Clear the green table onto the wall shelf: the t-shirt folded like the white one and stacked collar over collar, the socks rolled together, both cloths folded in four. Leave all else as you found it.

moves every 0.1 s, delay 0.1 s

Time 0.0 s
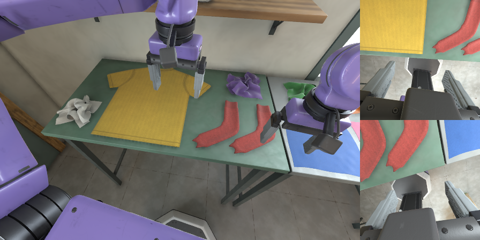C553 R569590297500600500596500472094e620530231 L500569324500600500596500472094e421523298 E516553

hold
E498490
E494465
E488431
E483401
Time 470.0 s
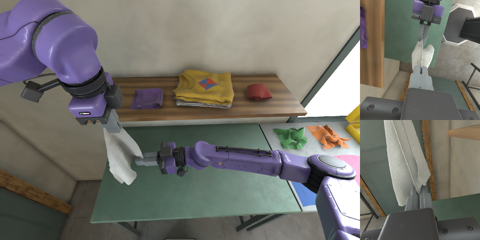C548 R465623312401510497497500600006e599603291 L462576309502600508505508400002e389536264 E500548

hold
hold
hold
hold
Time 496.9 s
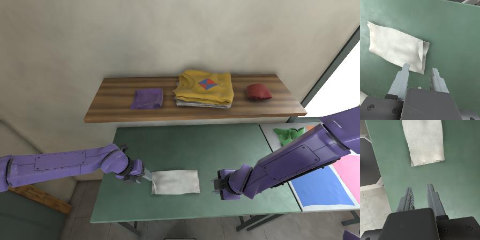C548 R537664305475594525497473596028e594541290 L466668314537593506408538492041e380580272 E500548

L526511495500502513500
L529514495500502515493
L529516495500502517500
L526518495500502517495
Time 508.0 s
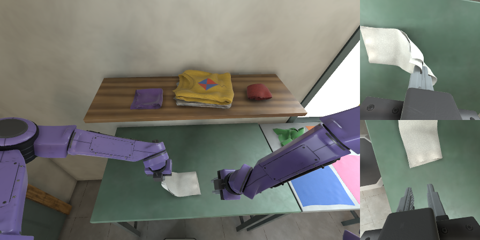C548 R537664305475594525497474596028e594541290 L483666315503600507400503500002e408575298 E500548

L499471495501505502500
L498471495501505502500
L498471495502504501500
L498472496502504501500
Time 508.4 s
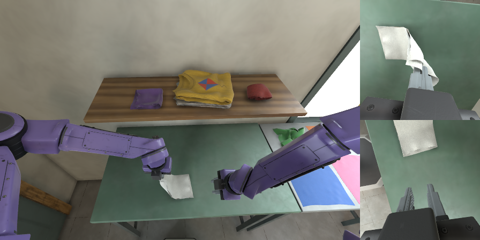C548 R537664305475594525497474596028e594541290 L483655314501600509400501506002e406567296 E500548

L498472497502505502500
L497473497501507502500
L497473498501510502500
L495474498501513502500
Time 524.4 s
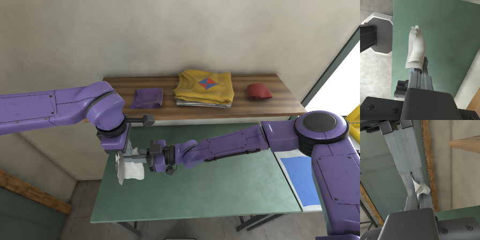C548 R456618313400503497497500600007e583574304 L461611313500600506497494600002e387545271 E500548

L500498498500500500512
L500494497
L500489497500500500508
L500483498
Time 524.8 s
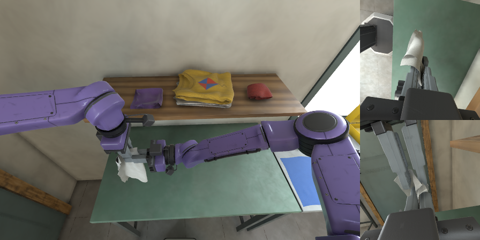C549 R456618313400503497497500600007e583574304 L461610312500600506497494600022e387544270 E500548

L500481500500500500538
L500482503
L500486504
L501491504
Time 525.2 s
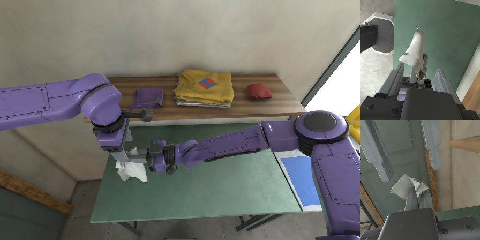C548 R456618313400503496496500600007e583574304 L461604312500600506497494600060e387543269 E500548

hold
hold
hold
hold
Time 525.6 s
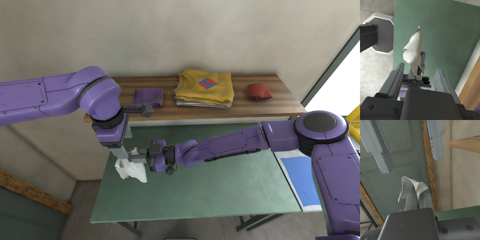C549 R456618313400503496496500600007e583574304 L461603313500600506497494600060e387542270 E500548

hold
hold
hold
hold
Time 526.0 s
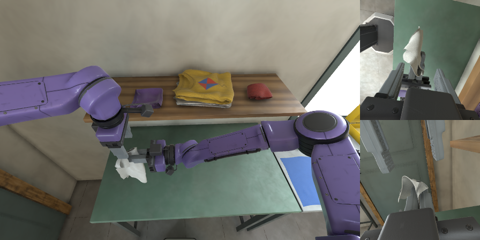C548 R456618313400503496496500600007e583574304 L461603313500600506497494600060e387542270 E500548

L503503501499500500494
L506506501498500500487
L509508502497500500500
L509509502497500500495
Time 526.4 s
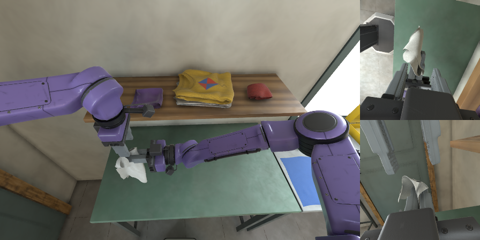C548 R456618313400503497497500600007e583574304 L462604313500600505497495600047e388542271 E500548

L507510502
L505511502498500500500
L502512501
L501513500
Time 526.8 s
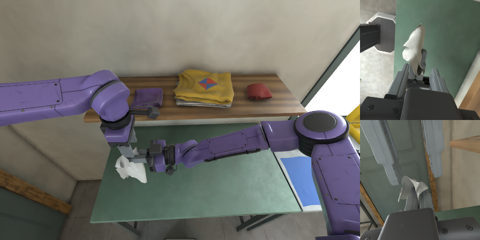C548 R456618313400503497497500600007e583574304 L464607314500600502497498600042e391542274 E500548

L500514500
L500514500500500500494
L499511500
L497507499500500500492
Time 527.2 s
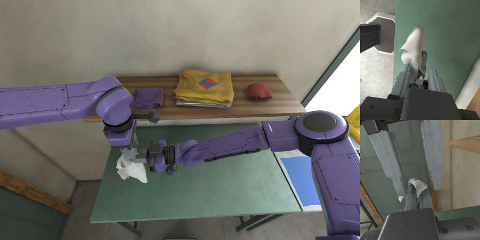C549 R456618313400503497497500600007e583574304 L464612314500600501497499600036e391544275 E500548

L493504498
L490502497500500500490
L488500497
L488500497
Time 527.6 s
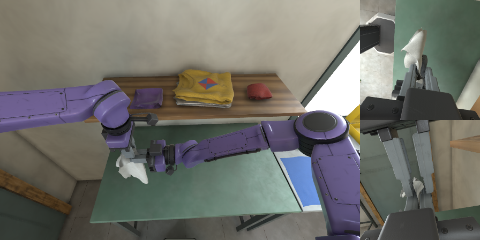C548 R456618313400503496496500600007e583574304 L461613313500600501496499600018e389545273 E500548

L491500498
hold
L498500499500500500500
hold
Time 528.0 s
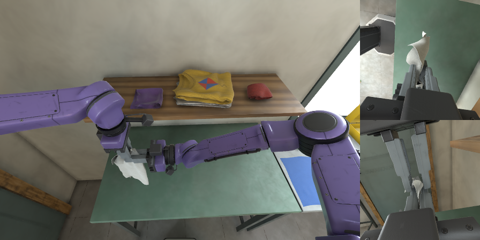C548 R456618313400503496496500600007e583574304 L459613313500600501497499600018e387545272 E500548

L500500500
hold
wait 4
L499500500500500500491
L497500500501500500491
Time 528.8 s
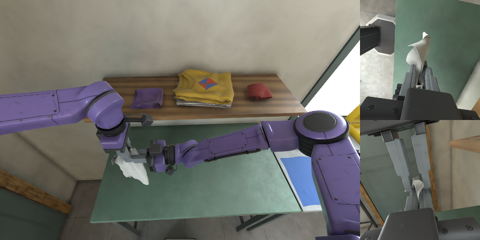C548 R456618313400503496496500600007e583574304 L459613313500600501497499600017e387546272 E500548

L497500500501500500495
hold
hold
hold
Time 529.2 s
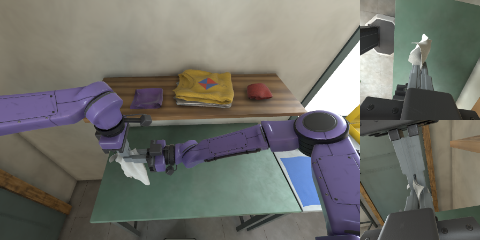C548 R456618313400503497497500600007e583574304 L458613313500600502497498600003e386546271 E500548

hold
hold
hold
R500500500500500500528
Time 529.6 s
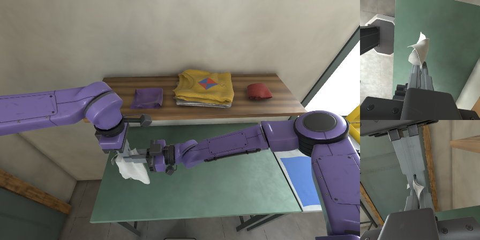C548 R456618313400503497497500600007e583574304 L458613313500600502497498600003e386546271 E500548

hold
hold
hold
hold
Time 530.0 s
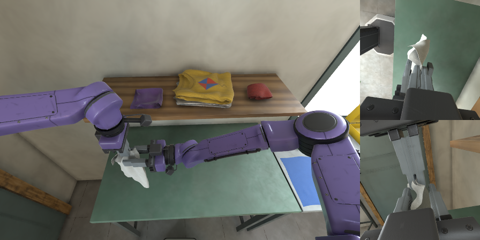C548 R456618313400503497497500600035e583574304 L458613313500600502497498600003e386546271 E500548

hold
hold
hold
hold
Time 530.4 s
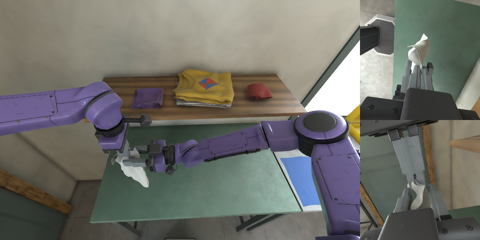C548 R456618313400503497497500600035e583574304 L458613313500600502497498600003e386546271 E500548

hold
hold
hold
hold
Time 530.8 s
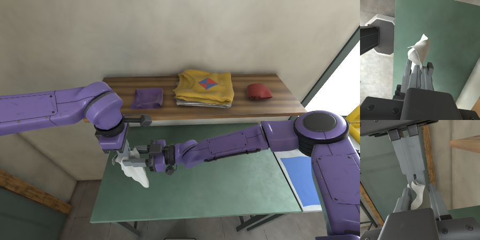C548 R456618313400503497497500600035e583574304 L458613313500600502497498600003e386546271 E500548

hold
hold
hold
hold
hold
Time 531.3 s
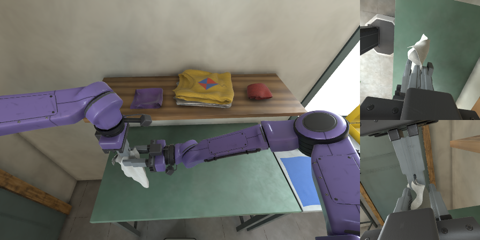C548 R456618313400503497497500600035e583574304 L458613313500600502497498600003e386546271 E500548

hold
R505500500500500499503
R511500500500500499506 L499500500500500501500
R518500500 L499499500500500503500
R524500500500500499503 L498499500500500504500
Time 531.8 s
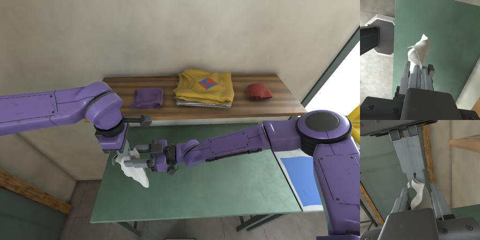C548 R459618313400504497497500600041e585573303 L458613313499600502497498600003e387546271 E500548

R527501500 L498498500500500505500
R529502501500500498504e523491491 L498499500501500504500
R529502501e521490491 L498498499501500505500
R529503501501500498503e522490490 L497498499501500505500
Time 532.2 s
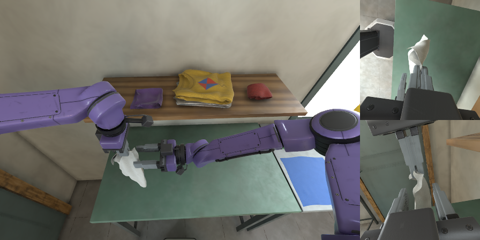C549 R466619313400505497497500600048e590571302 L457613313495600502497497600003e388544272 E500548

R528503500500500498500 L497498499500500505500
R528504500500500497500 L497498500500500505500
R528504500500500496500 L497498500500500505500
R528505500500500495503 L496497500501500506500
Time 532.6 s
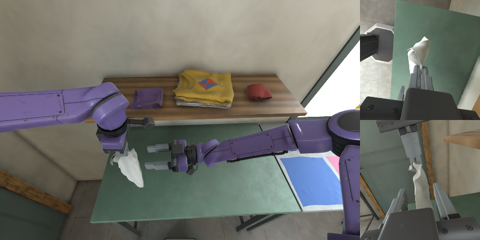C548 R476620313400508497497500600051e597567298 L456612313489599503497497600003e390542273 E500548

R528506499500500494500 L495496500501500506500
R528507499500500494500 L495496500501500507500
R527508498501500493500 L495495499500500507500
R527509498501500493503 L495495500500499507500
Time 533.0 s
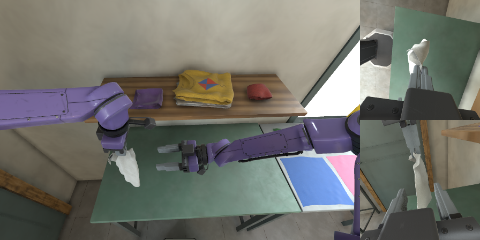C548 R484622313401514497497500600054e601563295 L455611313483598504497496600003e391540273 E500548

R527510497500500493500e513487488 L496494500500499507500
R527510496500499493500 L495494500500499507500
R527511496500499493500 L495494499501500507500
R526512496500499494503 L495494499501500507500
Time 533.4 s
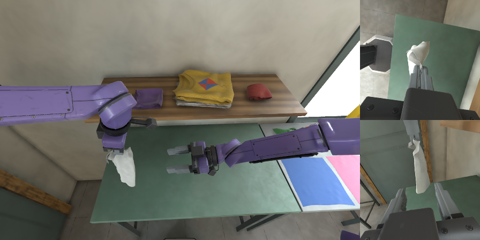C549 R494625312403522497497500600057e606557291 L453609313475597503497496600003e395537274 E500548

R523511497500500494500 L495494499500500506500
R519509497 L496495500500500505500
R512506498500500497500 L497496500
hold
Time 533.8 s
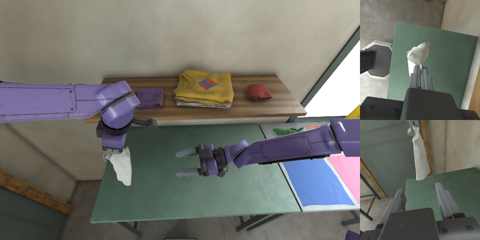C548 R500628311404527497497500600060e608555288 L452608313469595504497495600003e397534274 E500548

hold
hold
hold
hold
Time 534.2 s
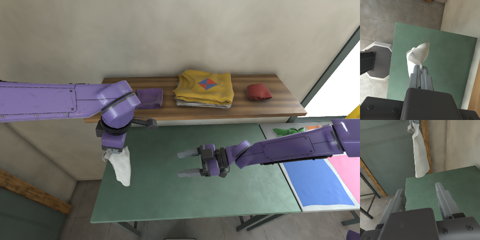C548 R501629311404528497497500600060e608554288 L452608313469595504497495600003e397534274 E500548

hold
hold
L500500500
hold
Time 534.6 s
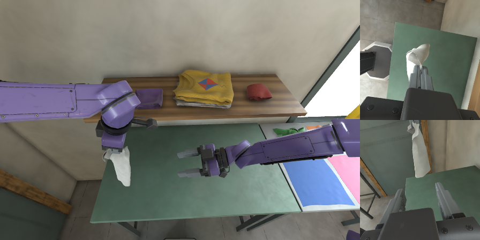C548 R501629311404528497497500600060e608554288 L452608313469595504497495600003e397534274 E500548

hold
hold
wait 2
L500499500500497499500
L499498500501495499500
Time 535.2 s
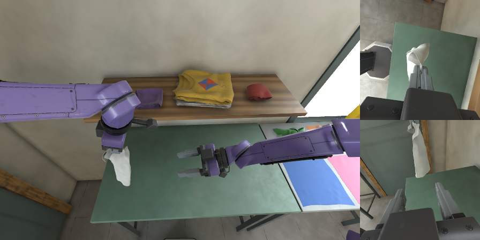C548 R501629311404528497497500600060e608554288 L452608313469595504497495600003e397534274 E500548

L499497500501491499500
L498497500501489498500
L498496500501486498500
L497495500502483497500
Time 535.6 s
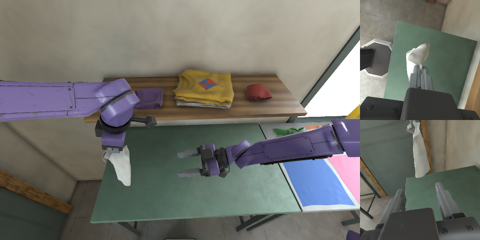C548 R501629311404528497497500600060e608554288 L452607313470595502488494599003e396535273 E500548

L497494501502481497500
L497494501502479497500
L497494501502478497500
L497494501502478497500e493507498
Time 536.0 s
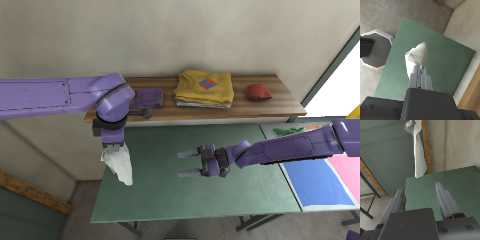C548 R501629311404528497497500600060e608554288 L451605313473596499471493595003e395535273 E500548

L497493501503478497500
L496493501503478497500
L496493501502477497500
L496493501502477497500
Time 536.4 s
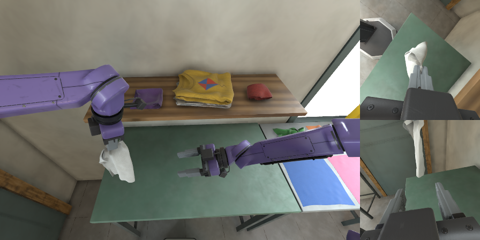C549 R501629311404528497497500600060e608554288 L450603313477597495449492586003e392537272 E500548

L497494502502478497500
L497494502502478497500
L497493502503478497500
L497493502503478497500
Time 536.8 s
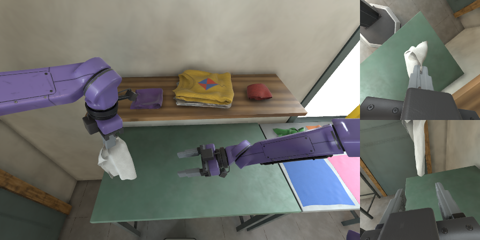C548 R501629311404528497497500600060e608554288 L449601314482598492427492568003e390539270 E500548

L497493502503478497500
L496494502502478496500
L497494502502478496500
L497493502502478496500
